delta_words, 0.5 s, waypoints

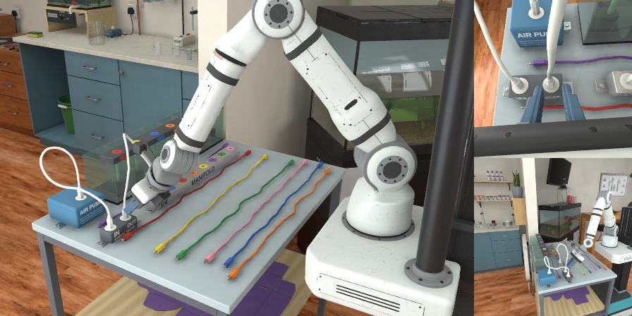R -246 602 1011, -57 76 31, 47 -1 88, 26. Camera 671, 1 42 91, 100 -2 0

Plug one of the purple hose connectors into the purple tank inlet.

R right 73 up 66 away 15 tipaway 11 ccw 16 tipright 16
